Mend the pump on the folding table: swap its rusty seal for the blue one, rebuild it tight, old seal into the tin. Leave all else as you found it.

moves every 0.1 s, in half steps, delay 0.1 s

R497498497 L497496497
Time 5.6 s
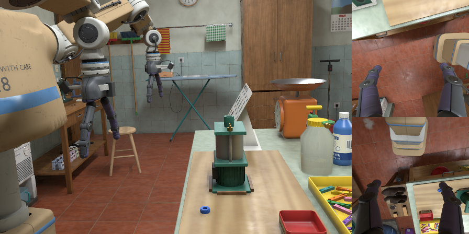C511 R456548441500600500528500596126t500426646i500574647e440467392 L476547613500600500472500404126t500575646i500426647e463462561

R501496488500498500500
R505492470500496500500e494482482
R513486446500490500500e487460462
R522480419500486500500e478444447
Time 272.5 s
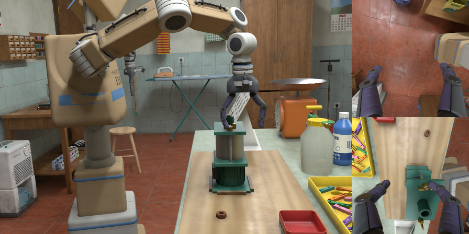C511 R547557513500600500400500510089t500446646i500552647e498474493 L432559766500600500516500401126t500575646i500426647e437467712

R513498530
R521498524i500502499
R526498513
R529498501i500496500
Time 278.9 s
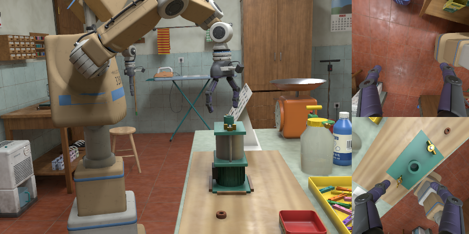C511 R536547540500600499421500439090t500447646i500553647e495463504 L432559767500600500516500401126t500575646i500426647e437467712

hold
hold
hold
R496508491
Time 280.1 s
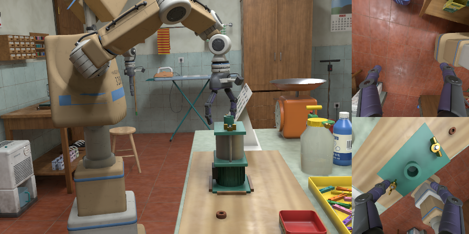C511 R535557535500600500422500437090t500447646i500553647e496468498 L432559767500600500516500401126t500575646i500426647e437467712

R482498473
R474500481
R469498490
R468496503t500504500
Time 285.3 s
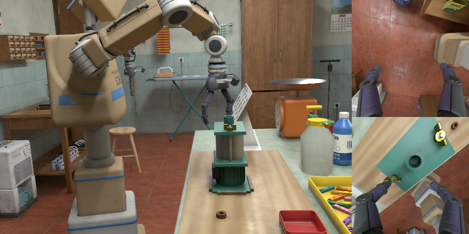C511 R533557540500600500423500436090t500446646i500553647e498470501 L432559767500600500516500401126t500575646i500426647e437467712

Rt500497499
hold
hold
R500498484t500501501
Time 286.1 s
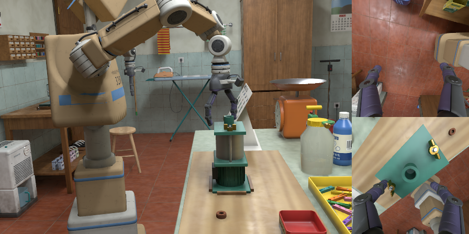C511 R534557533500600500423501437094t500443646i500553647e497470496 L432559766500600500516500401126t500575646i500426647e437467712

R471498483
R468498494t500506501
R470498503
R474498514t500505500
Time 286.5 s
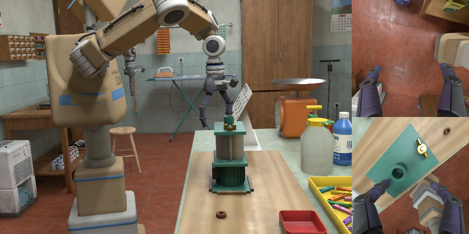C511 R529557532501600500422501437090t500446646i500553647e495469492 L432559766500600500516500401126t500575646i500426647e437467712

R478498523
R487498530t500502500
R497498530
R508500527t500498500
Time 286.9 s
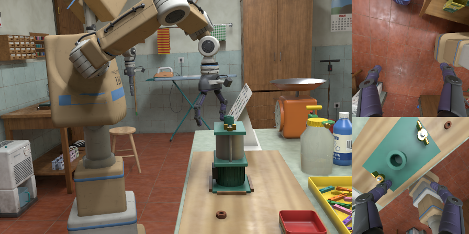C511 R526557538500600500422500437086t500451646i500553647e496469495 L432559766500600500516500401126t500575646i500426647e437467712

R515500522t500496500
R523498514t500495500
R528498505t500494500
R527498492
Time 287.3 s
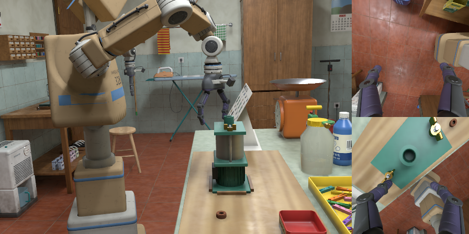C511 R531558542500600500423500437087t500450647i500553647e498470500 L432559767500600500516500401126t500575646i500426647e437467712

R523498481t500494499
R517498471t500495499
R512498470t500496499e497496495
R507492481
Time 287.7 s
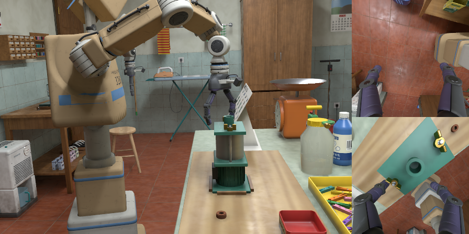C511 R535558538500600500423500436094t500443645i500553647e498470499 L432559767500600500516500401126t500575646i500426647e437467712

R501484496t500501500
R500486502t500502501
R498492501t500503501
Rt500503500
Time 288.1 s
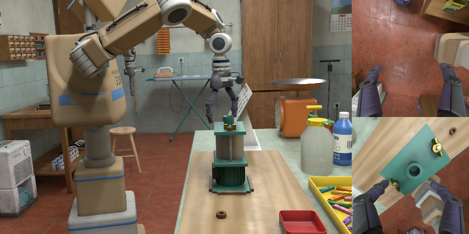C511 R535556538500600500423500437093t500444646i500553647e497469500 L432559767500600500516500401126t500575646i500426647e437467712

Rt500502500
R499496498
R499482498t500501500
R498464500500498500500t500500501i500494500
R508452510500486500500t500499500i500488500
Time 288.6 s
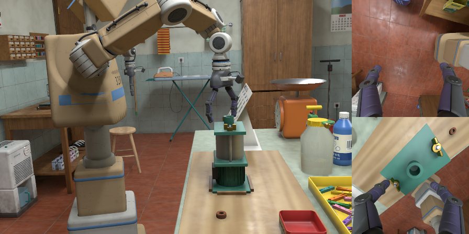C511 R536554538500600500422500437091t500446646i500553647e497467501 L432559766500600500516500401126t500575646i500426647e437467712

R517452523500474500500i500488500
R523470532500468500500i500488500
R524494535500468500500i500488500
R515516522500478500500i500488500
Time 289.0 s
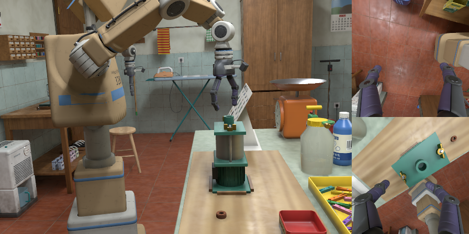C511 R540547544500600500437500422075t500445646i500537647e497464510 L432559767500600500516500401126t500575646i500426647e437467712

R506526508500488498500i500488500
R499520498i500488500
Rt500508500i500497499
Rt500514500i500494498
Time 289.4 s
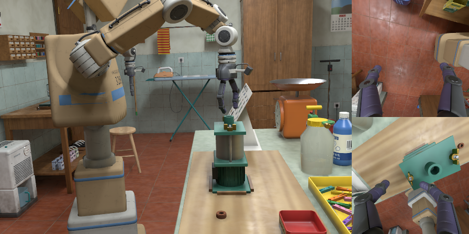C511 R541551545500600500442500419063t500445646i500525647e498467511 L432559766500600500516500401126t500575646i500426647e437467712

R498498500t500514500i500496500
Rt500513500i500497501
Rt500512500i500498501
Rt500512500
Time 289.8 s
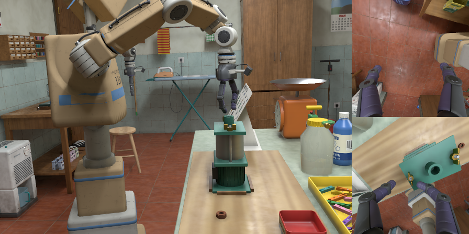C511 R541551546500600500441500419042t500463646i500521647e498467511 L432559767500600500516500401126t500575646i500426647e437467712

Rt500512500
Rt500503500i500498500
Rt500503499i500492498
Rt500501500i500501500
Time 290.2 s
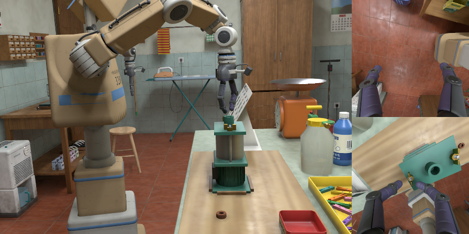C511 R541551545500600500441500419029t500474646i500519647e498467511 L432559766500600500516500401126t500575646i500426647e437467712

R497504497500508500500t500505500i500502500
R497512497500518500500
R499522498500520500500t500501500i500498500
R499530498500514500500t500504498i500491497
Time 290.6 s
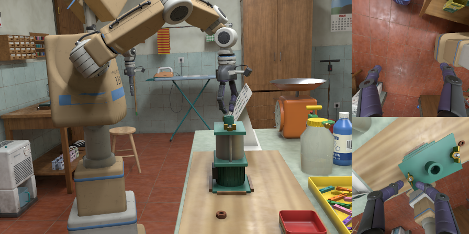C511 R541552545500600500435500424025t500478646i500519646e499469511 L432559767500600500516500401126t500575646i500426647e437467712

R499530498t500503499i500497499
R497526497t500500501i500501501
R497514497t500502501i500499502
R497508497t500503501
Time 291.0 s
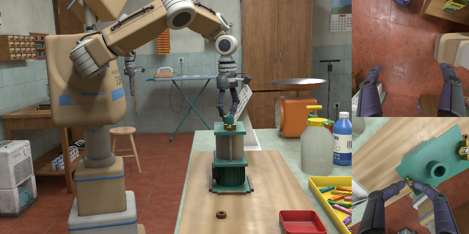C511 R541558545500600500432500427020t500480646i500516646e500472510 L432559766500600500516500401126t500575646i500426647e437467712

Rt500505500i500496500
Rt500505500i500501500
Rt500505500i500501500
Rt500502499i500496498
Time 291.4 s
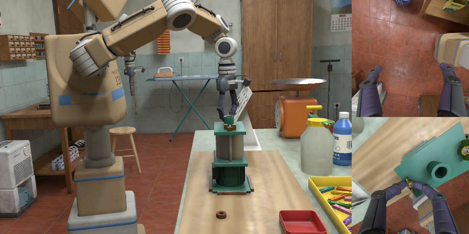C511 R541559545500600500432500427014t500485646i500515647e501472510 L432559766500600500516500401126t500575646i500426647e437467712

Rt500504498i500488496
R497498497500528500500t500508496i500482493
R499498498500570500500t500509496
R498498500500602500500t500510496
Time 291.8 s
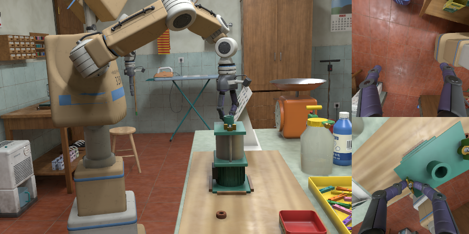C511 R541559545500600500423500436011t500485646i500513646e501473510 L432559766500600500516500401126t500575646i500426647e437467712

R498498500500610500500
R499498498500610500500e501506502
R499498498500612500500
R499498498500612500500e499498506
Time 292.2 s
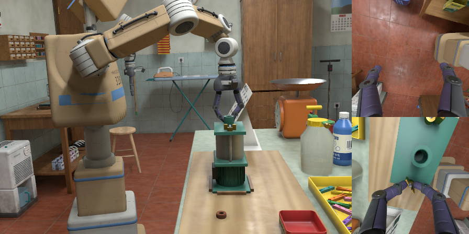C511 R541559545500600500400500508011t500486645i500513646e502475510 L432559766500600500516500401126t500575646i500426647e437467712

R499498498500610498500e499498504
R499498498500610498500e501500506
R499498498500612500500e501500506
R499498498500612500500
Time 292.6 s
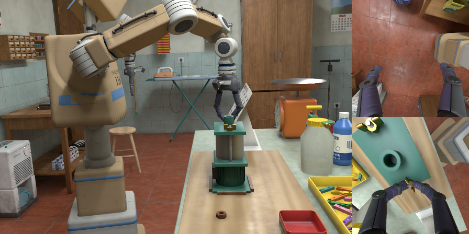C511 R541559545500600500436500576011t500486646i500513646e502475510 L432559766500600500516500401126t500575646i500426647e437467712

R499498498500610500500e501502506
R497498497500614500500
R495498497500612500500e499500504
R497498497500586498500t500508497i500487495
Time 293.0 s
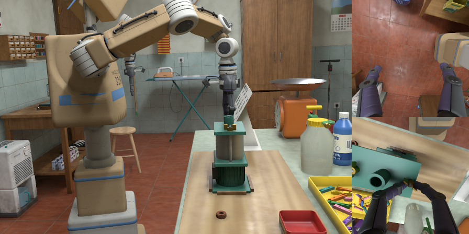C511 R541559546500600499508501600011t500485646i500513646e502476510 L432559767500600500516500401126t500575646i500426647e437467712

R497498497500544500500t500510496i500485494
Ri500484494
hold
hold
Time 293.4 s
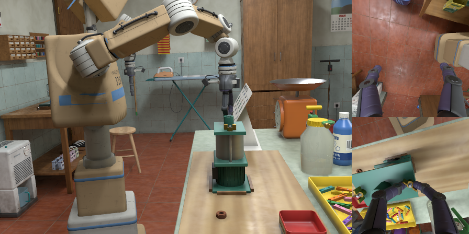C511 R541559546500600499536501593012t500485646i500513646e502476510 L432559767500600500516500401126t500575646i500426647e437467712

R497498497502528500500e499498504
R497498497500574500500
R497498497500606500500e501500506
R497498497500614498500e501500504
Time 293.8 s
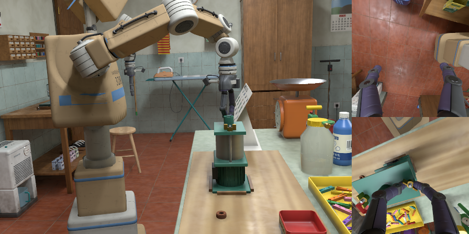C511 R541559545500600500564501577012t500485646i500513647e502475510 L432559766500600500516500401126t500575646i500426647e437467712

R497498497500588498500
R497498497500548500500
hold
hold
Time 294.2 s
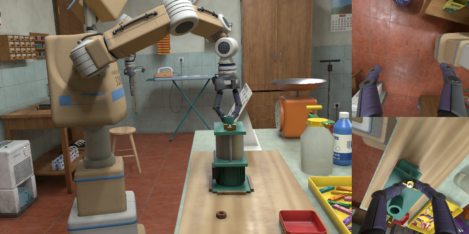C511 R541559545500600500592500539013t500484646i500514647e502476509 L432559766500600500516500401126t500575646i500426647e437467712

Ri500483493
R496496499t500507497i500488495
R496494499t500501499i500498498
R496490499t500497500i500504500
R497478497t500496500i500505500e496486509
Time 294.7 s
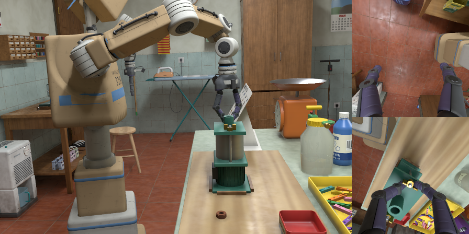C511 R541559545500600500592500539015t500484646i500515647e502476510 L432559766500600500516500401126t500575646i500426647e437467712

R499466498t500497500i500504500e491478512
R499464498i500502499e488474514
R499468498500494500500e488476516
R499478498500456500500i500499500e490478514
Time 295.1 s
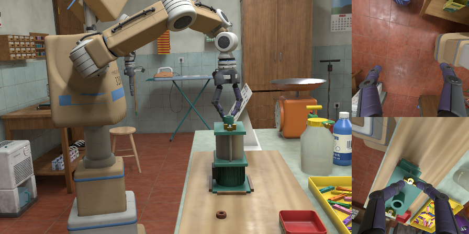C511 R541552546500600500592500539024t500480646i500520646e500470511 L432559767500600500516500401126t500575646i500426647e437467712

R497492497500412500500t500501500
R497498497500390500500
R497498497500384500500
R499498498500382500500e498496510
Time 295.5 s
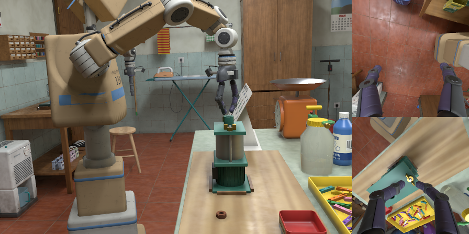C511 R541552546500600500545500589022t500481646i500519647e498467512 L432559766500600500516500401126t500575646i500426647e437467712

R497498497500382500500e504506507
R499498498500384500500
R497498497500384500500e502504507
R497498497500382500500
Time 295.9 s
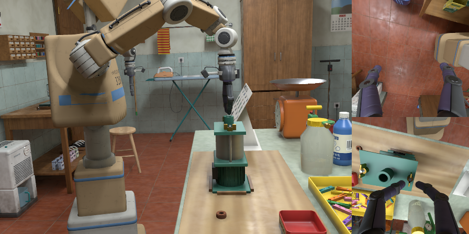C511 R541552545500600500475500597022t500481646i500519647e498467512 L432559766500600500516500401126t500575646i500426647e437467712

R497498497500382500500e503504505
R499498498500384500500e502502507
R497498495500388500500t500499500i500501500e503502505
R496492484500414500500
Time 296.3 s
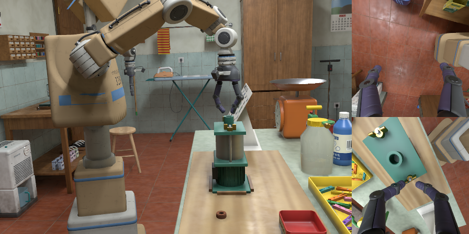C511 R541552546500600500411500546022t500481646i500519647e498467512 L432559767500600500516500401126t500575646i500426647e437467712

R494486474500446500500t500499500e497496487
R494484466500460500500e497498481
R495484464500462500500e495496480
R495486464500462500500
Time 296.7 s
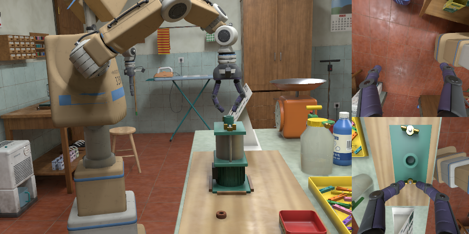C511 R541549541500600500400500507024t500480646i500520647e496465507 L432559766500600500516500401126t500575646i500426647e437467712

R495490464500462500500
R493494463500462500500e497500479
R495496462500462500500e497504477
R495498462500460500500
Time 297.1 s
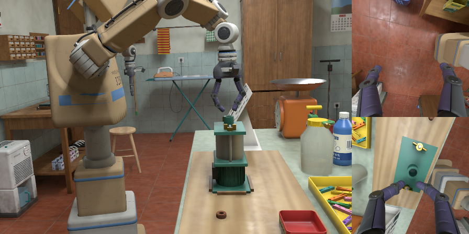C511 R540548534500600500402500480024t500480646i500520647e495464501 L432559767500600500516500401126t500575646i500426647e437467712

R495498462500460500500
R494498466500462500500e497502481
R493498463500462500500e499506479
R493498461500460500500
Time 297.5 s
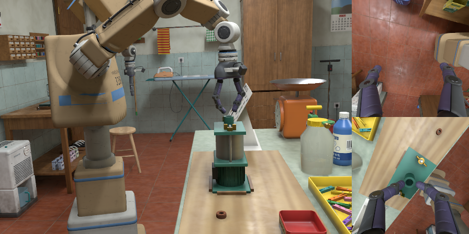C511 R539548527500600500411500454024t500480646i500520647e493464496 L432559766500600500516500401126t500575646i500426647e437467712

R495500462500460500500
R495502464500462500500e496504483
R494506466500462500500e501512480
R494510466500464500500
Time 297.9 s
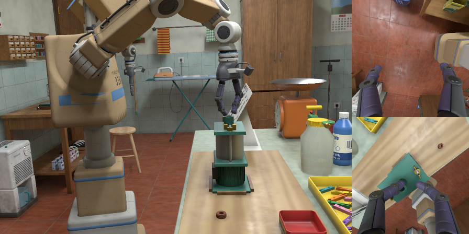C511 R539548519500600501428500431024t500480646i500520647e492465491 L432559766500600500516500401126t500575646i500426647e437467712

R495512470498470500500
R496508483498482500500
R498502493500494500500
R497498497
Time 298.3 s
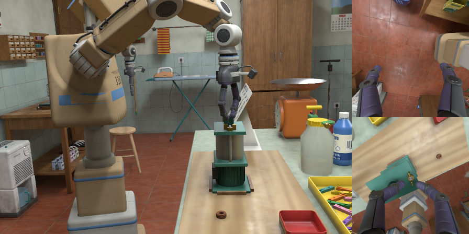C511 R538551515500600500441500419024t500480646i500520647e491466488 L432559766500600500516500401126t500575646i500426647e437467712

hold
R497500497500502500500
R499508498500512500500
R499516498500520500500
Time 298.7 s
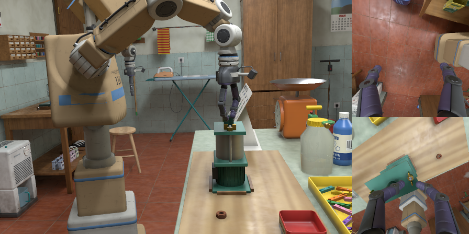C511 R538551515500600500439500421024t500480646i500520647e492466488 L432559766500600500516500401126t500575646i500426647e437467712

R499524496500518498500
R497530497500512498500
R497528497
R498520500t500505500i500495500
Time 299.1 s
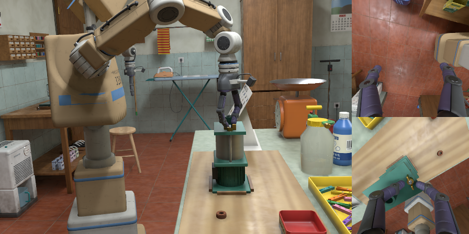C511 R538557515500600500432500427024t500480646i500520647e493470487 L432559766500600500516500401126t500575646i500426647e437467712

R499512498
R497506497t500505500i500495500
Rt500505500i500494500
Rt500503500
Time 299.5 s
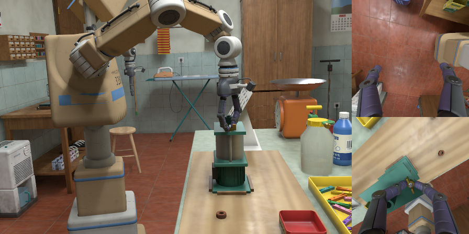C511 R538559515501600500432500427013t500485647i500515647e493471486 L432559766500600500516500401126t500575646i500426647e437467712

Rt500503499i500497499
R499500498t500507497i500491496
R499500498500508500500t500511495i500485493
R499498498500544500500t500511495i500484493
R499498498500584500500t500512495i500483493
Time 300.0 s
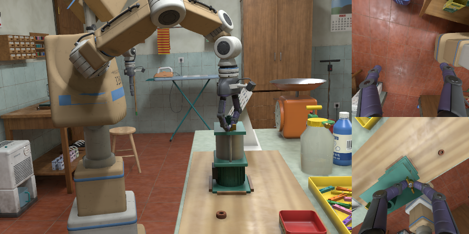C511 R538559515500600500424500435011t500486646i500514647e494471486 L432559766500600500516500401126t500575646i500426647e437467712

R499498498500606500500
R497498497500612500500i500483493
R497498495500610500500
R497498497500612500500t500510496i500485494e506510501
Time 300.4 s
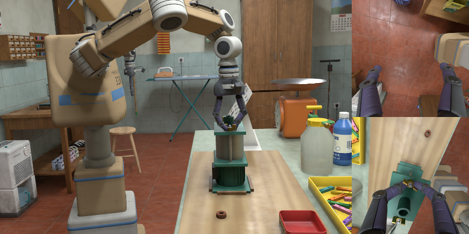C511 R538559515500600500400500505011t500486646i500514647e495475485 L432559766500600500516500401126t500575646i500426647e437467712

R497498497500612500500t500512495i500483493e503502505
R497498497500612500500t500512495
R497498497500612500500e502500507
R497498497500612500500
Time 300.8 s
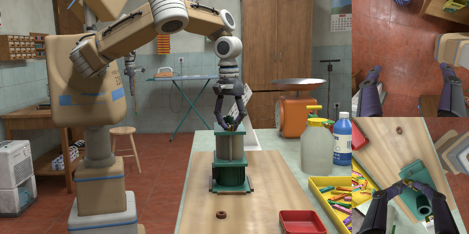C511 R538559515500600500434500575011t500486646i500514647e495475485 L432559766500600500516500401126t500575646i500426647e437467712

R496498499500612500500e502496507
R497498497500612500500
R497498497500612500500e503502505
R496498499500606498500e501498504
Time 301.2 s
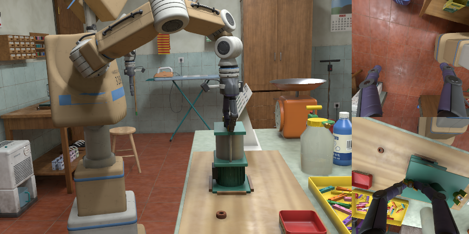C511 R538559514500600500505500600012t500486646i500514647e495476485 L432559766500600500516500401126t500575646i500426647e437467712

R496498499500572498500
hold
hold
hold
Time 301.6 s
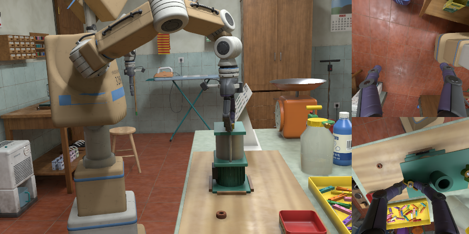C511 R538559515500600500534500594013t500485646i500514647e495475485 L432559766500600500516500401126t500575646i500426647e437467712

Rt500506498i500491497
R498496500t500501500i500499500
R497494497t500498500i500502500
R497490497t500496500i500504500
R498476500t500496499i500504499
R499460498t500501499i500499499
R495444488500500498500t500491499i500509499e480460505
